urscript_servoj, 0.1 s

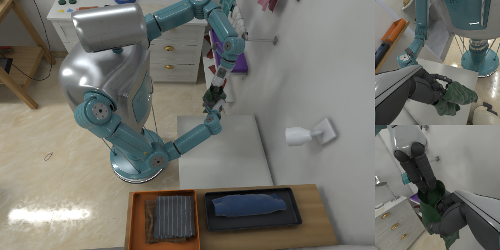R joints 50 7 -44 81 85 -60 20, 453 127 273, -58 67 -45, 76 65 0, 20, tips 15 30 124, 21 64 126, 4 65 126. L joints -59 145 70 94 124 -71 -52, 471 145 353, 7 30 -95, 21 93 31, 0, tips 15 -44 124, 24 -48 125, 4 -47 126. Torso joints 299. Base. Camera 427 -540 1079, -5 51 -86, 97 23 8
servoj([0.8646, 0.1156, -0.7641, 1.4162, 1.4818, -1.0469, 0.3435]) # right
rq_move(202) # right
set_thumb([0.015, 0.030, 0.124]) # right
set_index([0.021, 0.064, 0.126]) # right
set_middle([0.004, 0.065, 0.126]) # right
servoj([-1.0246, 2.5361, 1.2239, 1.6378, 2.1640, -1.2408, -0.9015]) # left
rq_move(255) # left
set_thumb([0.015, -0.044, 0.124]) # left
set_index([0.024, -0.048, 0.125]) # left
set_middle([0.004, -0.047, 0.126]) # left
set_torso([0.299])
set_base([0.000, 0.000, 0.0000])

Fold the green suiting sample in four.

rq_move(220) # right
set_thumb([0.015, 0.035, 0.125]) # right
set_index([0.021, 0.058, 0.126]) # right
set_middle([0.004, 0.059, 0.126]) # right
set_thumb([0.017, -0.060, 0.117]) # left
set_index([0.020, -0.037, 0.120]) # left
set_middle([0.005, -0.041, 0.121]) # left
set_base([0.000, 0.000, 0.0004])
